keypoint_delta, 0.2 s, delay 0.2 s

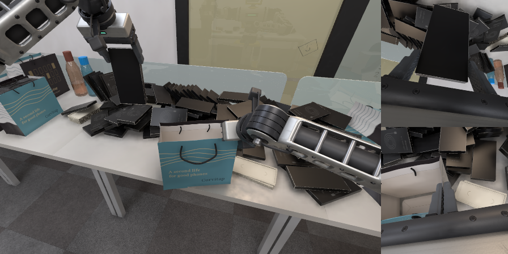R 129 335 440, -7 67 74, 100 -1 10, 2. L -188 139 534, 6 83 56, -99 0 11, 86. Camera 525, 0 58 82, 100 0 0

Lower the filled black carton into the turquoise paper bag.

R498497501504500501495500500 L500500500505500499495500500
